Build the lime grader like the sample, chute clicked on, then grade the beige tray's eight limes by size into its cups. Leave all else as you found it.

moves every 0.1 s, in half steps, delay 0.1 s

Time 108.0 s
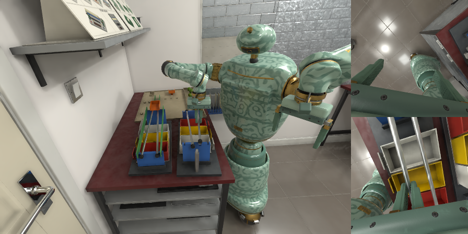C530 R526614431499600492400500508009e489559498 L595588357500600499439501580110e663514374

R502508501
R502518501
R500520500
R500518500
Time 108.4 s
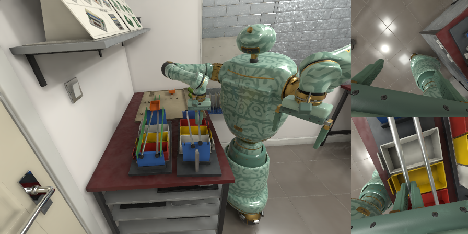C530 R526618431499600492400500508009e488561498 L595588357500600499439501580110e663514374

R500516500
R502514501
R501508503
hold
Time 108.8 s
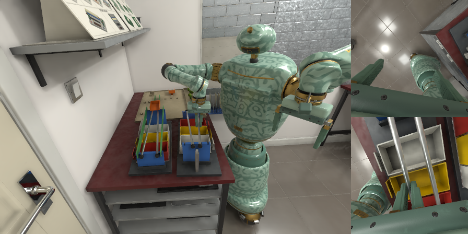C530 R526620431499600492400500508009e488562497 L595588357500600499439501580110e663514374

hold
hold
R500500500500500500511
hold
R502500501
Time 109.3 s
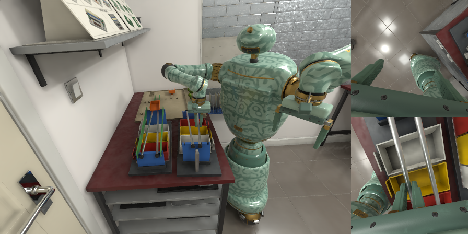C530 R526621431499600492400500508020e488562497 L595588357500600499439501580110e663514374

hold
R502484501
R500458500
R497428505
